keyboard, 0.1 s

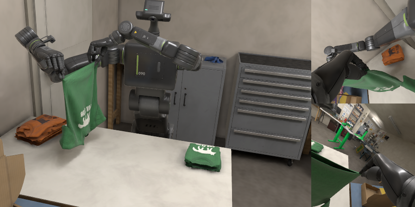R -353 390 1210, 36 91 -22, 76 -43 -49, 0, tips 8 47 124, 18 48 125, 6 46 62, -10 43 56, -22 41 51. L -267 388 1446, -28 93 -22, 96 26 -13, 0, tips 13 -40 125, 24 -47 125, 6 -50 126, -10 -43 56, -22 -42 51. Base. Camera 1590, 3 37 93, 100 -7 0

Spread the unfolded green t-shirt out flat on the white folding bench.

-
